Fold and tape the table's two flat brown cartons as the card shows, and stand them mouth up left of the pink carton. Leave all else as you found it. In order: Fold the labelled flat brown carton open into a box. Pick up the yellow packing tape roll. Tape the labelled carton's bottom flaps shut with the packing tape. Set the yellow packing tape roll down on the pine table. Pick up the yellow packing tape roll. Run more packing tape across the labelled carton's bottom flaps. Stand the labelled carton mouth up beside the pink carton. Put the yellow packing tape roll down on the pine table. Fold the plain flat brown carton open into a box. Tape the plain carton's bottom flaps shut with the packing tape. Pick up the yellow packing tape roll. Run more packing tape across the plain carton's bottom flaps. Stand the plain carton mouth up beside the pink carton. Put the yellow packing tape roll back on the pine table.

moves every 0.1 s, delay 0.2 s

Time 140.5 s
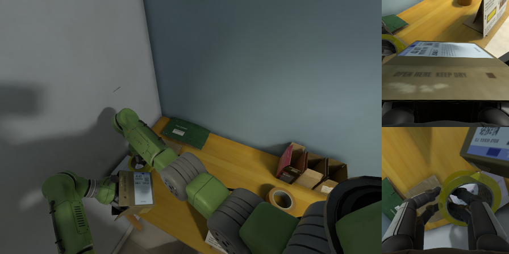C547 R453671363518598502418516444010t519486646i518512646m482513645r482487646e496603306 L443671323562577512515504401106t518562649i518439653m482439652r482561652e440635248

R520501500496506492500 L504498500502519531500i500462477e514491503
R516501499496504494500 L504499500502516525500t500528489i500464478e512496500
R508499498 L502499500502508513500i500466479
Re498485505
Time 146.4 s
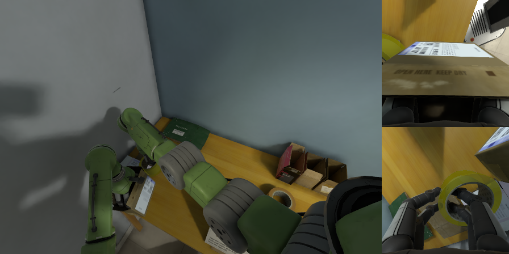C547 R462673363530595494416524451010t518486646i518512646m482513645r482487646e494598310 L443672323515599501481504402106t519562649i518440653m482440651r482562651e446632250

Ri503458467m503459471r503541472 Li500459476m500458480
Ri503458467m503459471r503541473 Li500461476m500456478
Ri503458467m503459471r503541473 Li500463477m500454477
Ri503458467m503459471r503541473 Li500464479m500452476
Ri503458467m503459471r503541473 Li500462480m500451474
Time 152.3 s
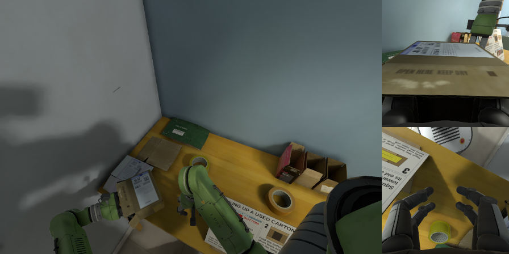C547 R499679306501600501401500513044t519470646i518530646m482530647r482470647e550630250 L452670320588517545546499411104t518562649i518442652m482441652r482563651e445638236

R454501472499528501500
R451500473499527501500 Lr500547470
R465500481499518501500 Lt500539481
R486500492499507501500
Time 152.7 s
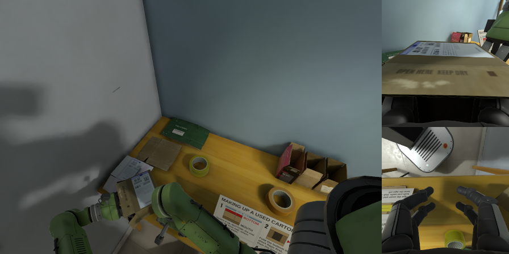C547 R480679294501600501415500553044t519470646i518530646m482530647r482470647e545634255 L452670320588517545546498411104t518562649i518442652m482441652r482563651e445638235

R499500498499502501500
Lr500548470
Lt500536481
hold
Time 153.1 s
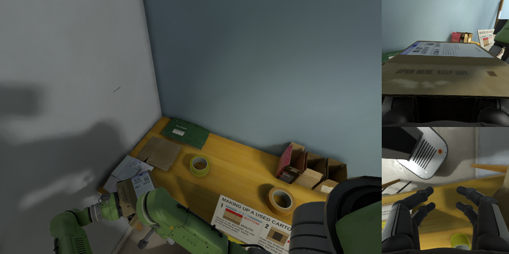C547 R477679292500600500419500558044t519470646i518530646m482530647r482470647e543635257 L452670320588517545546498411106t518563649i518442652m482441652r482563651e445638235

hold
R499500500
hold
hold
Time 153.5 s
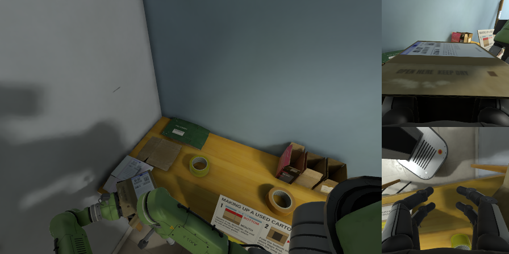C547 R476679292500600500419500558044t519470646i518530646m482530647r482470647e543635257 L452670320588517545546498411104t518562649i518442653m482442652r482564651e445638235

hold
R497499503500501500500
R495499507
R504499509500499500500
R515499510500496500500m500501500
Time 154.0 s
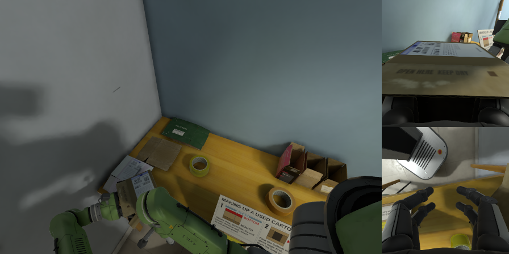C547 R475679293500600500419500559044t519470646i518530646m482530647r482470647e541635257 L452670320588517545546499411104t518562649i518442653m482442652r482564651e445638235

R522500513500487500500m500502500 Lt500538481
R527500516500475500500e511491493 Le500501500
R528499520500463500500m500503500
R525499524500453500500m500503500 Lt500538481
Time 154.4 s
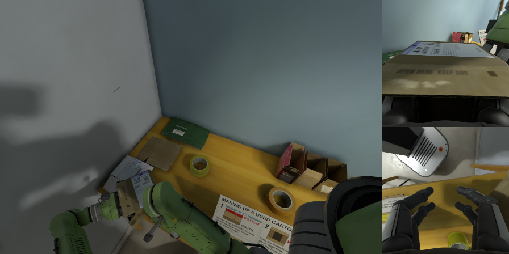C547 R480679297500600500414500551044t519470646i518530646m482528647r482470647e544634256 L452670320587517545546499411104t518562649i518442652m482441652r482563651e445638235

R516500528500447499500 Lt500538481
R508500531501445499500m500501500
R498500532501446500500m500499500
R490500530500451500500
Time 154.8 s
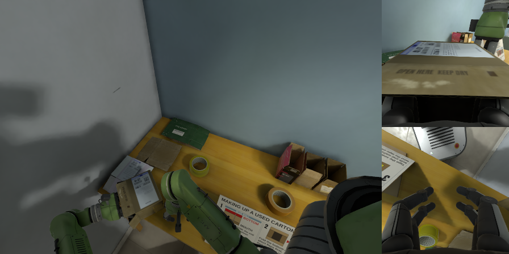C547 R490680309500600499403500476044t519470646i518530646m482531647r482470647e543629257 L452670320588517545546499411105t518563649i518442653m482441652r482563651e445639235

R487499528500469500500
R487498527501489500500
R487499526 Lt500536481
R487499526
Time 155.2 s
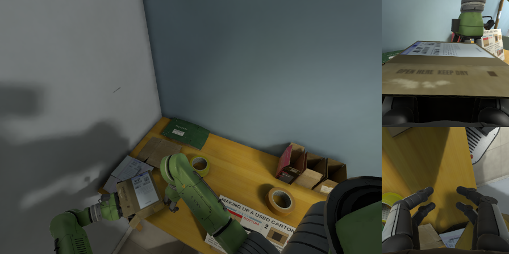C547 R487680321500600499431499427044t519470646i518530646m482530647r482470647e537627264 L452670320588517545546498411106t518564649i518442653m482441652r482563651e445639235

R486499526501498500500 Lt500536481
R485499527501496501500
R485499530501492501500
R484499531501488501500
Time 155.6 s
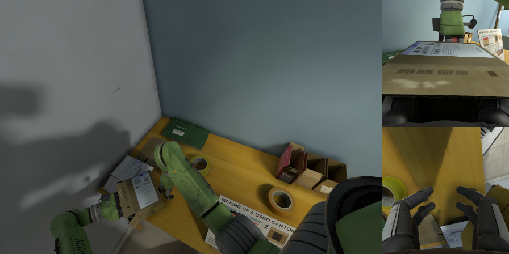C547 R481680333501600499433500425044t519470646i518530646m482530647r482470647e529626274 L452670320588517545546499411104t518562649i518442653m482442652r482564651e445639235

R482499532501483500500e490497514 Le499496501
R480499533500477500500
R480499529500466500500 Lt500538481
R479499523501457501500
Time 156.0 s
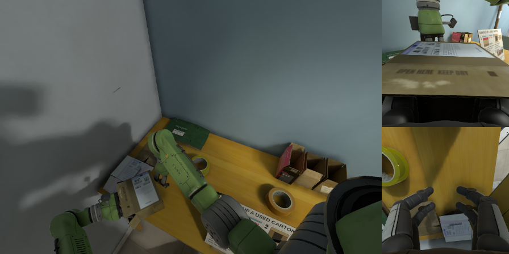C547 R473680347500600500448500415044t519470646i518530646m482530647r482470647e521623286 L452670320588517545546499411103t518562649i518442653m482442652r482564651e445638235

R476500515501451501500
R473498508500450501500 Lt500538481
R470498498500450501500
R469499490501454502500 Lt500538481
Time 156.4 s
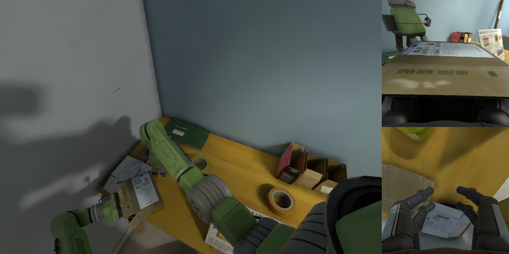C547 R462680358501600499515499401044t519470646i518530646m482530647r482470647e509613299 L452670320588517545546498411104t518562649i518442653m482442652r482564651e445638235

R474500488501470502500
R479500487500487501500
R482500486m500502500
R485500490m500503500
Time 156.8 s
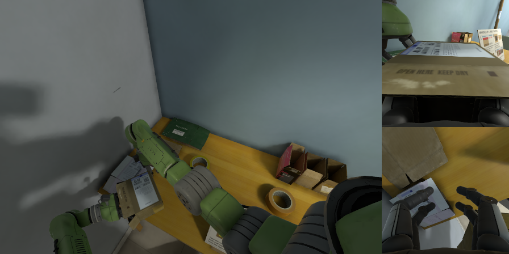C547 R450680355500600499565499424044t519470646i518530646m482528647r482470647e502610300 L452670319588517545546498411106t518564649i518442653m482442652r482564651e446638235

R488500500m500504500 Lt500536481
R495498509501498500500t500497500i500503500m500507500r500497500 Lt500535481
R513489511501484501500t500494500i500506500m500508500r500494500
R531481508500469501500m500505500
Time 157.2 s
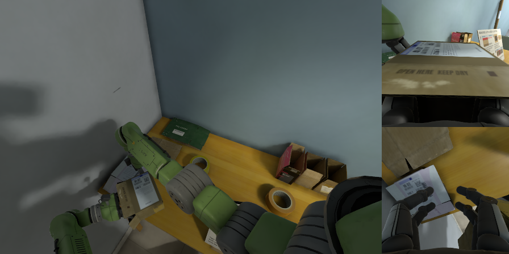C547 R443680354501600499567499426044t519470646i518530646m482530647r482470647e498607301 L452670320588517545546499411106t518564649i518442653m482441652r482563651e445638235

R540477505500462500500
R538477504500463500500 Lt500539481
R524486501500477500500
Lt500540481
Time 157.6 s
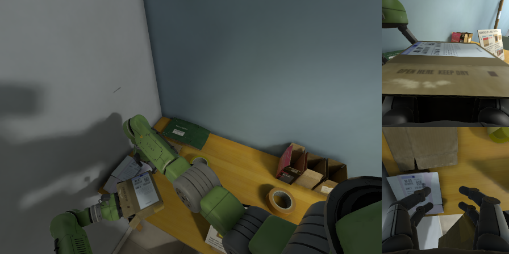C547 R456672357500600500593500463055t519464646i518535646m482536647r482465647e508607299 L452670320588517545546499411102t518561649i518443653m482442653r482564651e445638235

R501500499499499499500
hold
R501499499
hold
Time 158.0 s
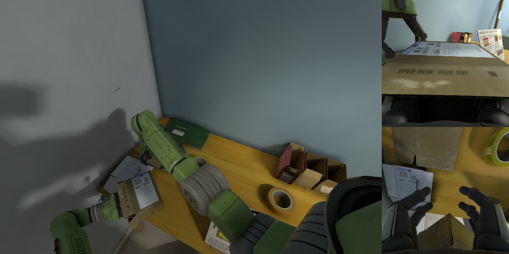C547 R459670358500600500597500476055t519464646i518535646m482536647r482464647e509606299 L452670320588517545546499411106t518564649i518442653m482442652r482564651e445638235

hold
R502499499 Lt500536481
R502498499
hold
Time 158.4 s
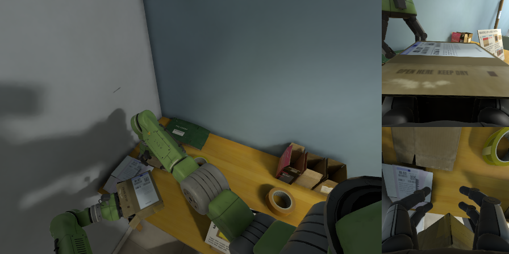C547 R459670358500600499597499476055t519464646i518535646m482536647r482464647e508606299 L452670320588517545546499411106t518564649i518442653m482442652r482564651e445638235

Lt501535481
hold
hold
R521488509
R539478519
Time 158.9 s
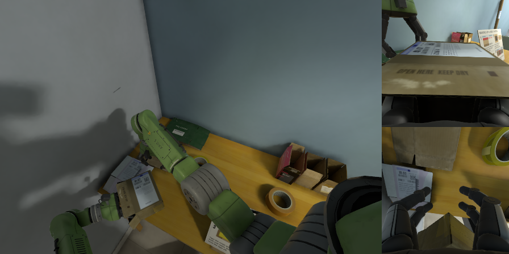C547 R460670358500600499597499476055t519464646i518535646m482536647r482464647e509606298 L452670320588517545546498411103t518561649i518443653m482442652r482564651e445638235

R540478518500501500500
R533483511500505500500 L501498501499500503500t500539481
R530486507500519500500 L493489508492501516500
R530486504500533499500 L484480515485501530500t500539481
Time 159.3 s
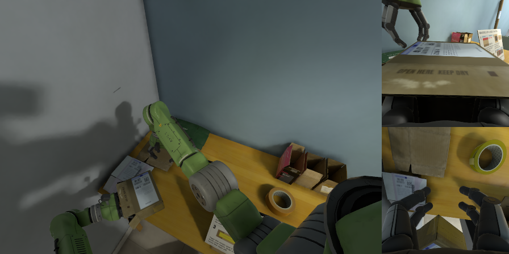C547 R471663364500600500597500475055t519464646i518536646m482536647r482464647e515604300 L452670320588517545546499411102t518561649i518443653m482442652r482564651e445638235

R531487501500539499500 L480476519483501536500
R532487499500540499500 L481476520482501537500
R531488496500540500500 L481476521482501538500
R530489494499540500500 L482476521482501538500
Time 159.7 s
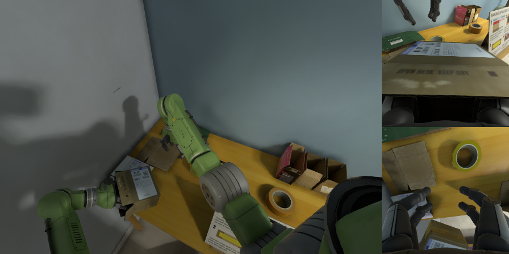C547 R486657366500600500573500432055t519464646i518536646m482536647r482464647e523605298 L445664326571561535545499410106t518564649i518442653m482441652r482563651e442631242

R528490494499540499500 L482477520482501537500
R525491494499540499500 L482477521483501538500t501536481
R524492493499540500500 L483478521483501538500
R524492494500540500500 L484480519483501535500t500535481
